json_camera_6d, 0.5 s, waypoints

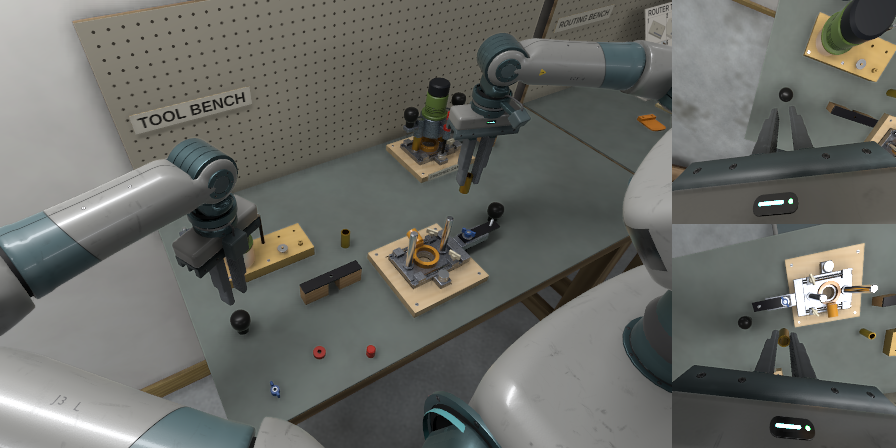R 281 -99 928, -1 70 72, -98 12 -13, 21. L -176 115 747, -1 70 71, 56 -58 59, 20. Base. Camera 761, 0 -70 -71
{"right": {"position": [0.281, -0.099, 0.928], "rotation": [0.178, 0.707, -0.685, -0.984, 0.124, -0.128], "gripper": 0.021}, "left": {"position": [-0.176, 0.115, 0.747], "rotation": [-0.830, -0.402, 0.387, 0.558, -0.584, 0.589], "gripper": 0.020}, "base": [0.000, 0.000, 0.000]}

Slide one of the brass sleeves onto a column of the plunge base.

{"right": {"position": [0.236, -0.052, 0.853], "rotation": [0.473, 0.630, -0.616, -0.881, 0.334, -0.335], "gripper": 0.000}, "left": {"position": [-0.176, 0.115, 0.747], "rotation": [-0.830, -0.402, 0.387, 0.558, -0.586, 0.588], "gripper": 0.020}, "base": [0.000, 0.000, 0.000]}
